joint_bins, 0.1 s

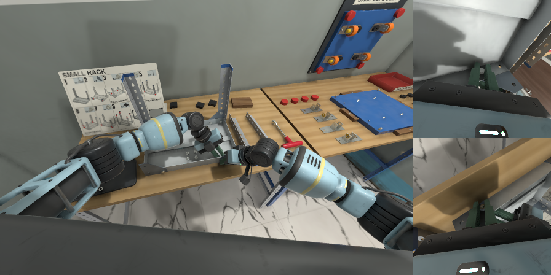R joints 62 32 -68 99 55 -55 48, 494 -41 23, 29 53 -80, -26 85 46, 12. L joints 79 13 -78 61 98 -65 -133, 522 -26 22, -16 -58 -80, 24 -81 53, 12. Torso joints 478. Base. Head 5 49. Camera 142 6 576, 66 5 -75, 8 -100 0

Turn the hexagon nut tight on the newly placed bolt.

132 124 124 130 115 115 137 51 128 128 128 128 128 128 128 6 128 128 128 128 128 128
